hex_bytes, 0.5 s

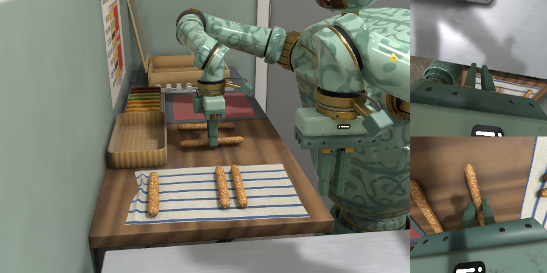R 10 424 984, 1 100 -1, 14 -1 -99, 17. L 185 326 568, 0 100 0, -100 0 -6, 12. Base. Camera 448, -1 39 92, 100 2 0

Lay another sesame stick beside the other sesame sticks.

7919D451D8137FEA7BE38800800800800800800E30800800800
